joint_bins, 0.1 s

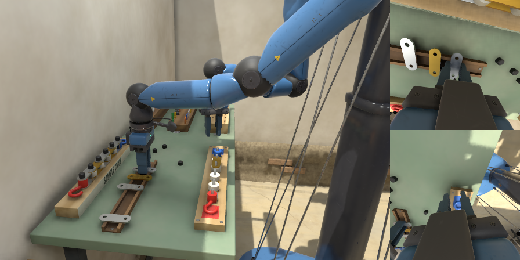R joints -10 -12 121 1 -109 94, 347 -168 73, 0 1 -100, -99 -10 0, 27. L joints -25 37 46 0 -83 11, 587 -18 26, 0 0 -100, -23 -97 0, 24. Torso joints 779. Base. Camera 522 777 452, -11 -93 -36, -99 11 1

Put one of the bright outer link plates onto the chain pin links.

146 127 130 127 129 93 74 127 126 135 128 124 127 0 128 128 128 128
